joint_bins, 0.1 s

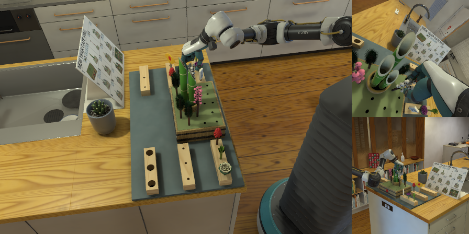R joints 18 63 109 39 -94 51, 450 -526 236, 0 0 -100, 77 -64 0, 15, tips 15 26 124, 15 67 125, 7 45 63, -10 43 56, -22 41 51. Torso joints 448. Base. Camera 994 332 1054, -31 -60 -74, -85 52 -6

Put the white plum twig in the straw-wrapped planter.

128 128 128 128 128 128 33 128 124 129 128 131 129 128 128 128 128 128 128 128 128 128 128 128 128 128
